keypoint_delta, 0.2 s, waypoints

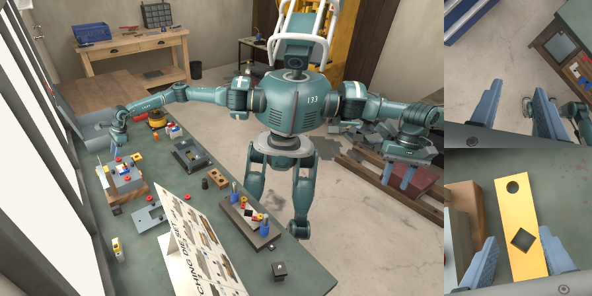R -532 711 896, -32 91 -24, -60 0 80, 50. L 500 538 509, -11 95 -28, -93 1 38, 38. Base. Camera 788, -2 61 79, 100 3 0

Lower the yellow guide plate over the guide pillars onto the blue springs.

R501514500498500500498500500 L500500500 B500500500
